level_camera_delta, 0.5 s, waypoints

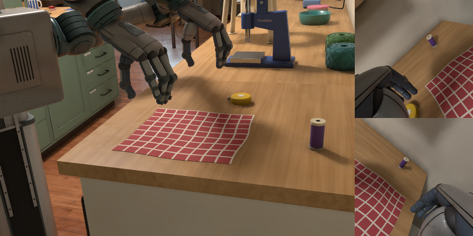R -66 227 693, -1 100 0, 93 1 -37, 54, tips 15 13 122, 21 82 123, 4 82 123, -12 83 119, -28 86 105. L 50 231 909, -2 100 1, -93 -2 37, 54, tips 15 -13 122, 21 -82 123, 4 -82 123, -12 -82 120, -28 -87 105. Camera 354, -2 37 93, 100 6 0

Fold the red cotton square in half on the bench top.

R535575514500499499497t500501500i500499500m500499499r500499500l500497501 L484572467500499500497t499499500i500501500m500501500r500501500l500503502
